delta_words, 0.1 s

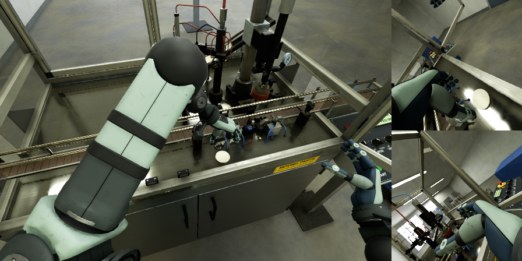R 328 372 260, -58 -17 80, 81 -4 58, 81, tips 13 -10 103, 18 89 104, 3 90 105, -11 90 102. L 96 529 423, 1 100 -1, -100 1 -8, 68, tips 13 1 105, 18 -80 105, 3 -80 105, -10 -81 102. Camera 623, 0 74 67, 100 0 0

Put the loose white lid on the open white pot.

R right 0 tipaway 0 L right 1 down 14 near 2 close 1t500499500i500500500m500499500r500500500
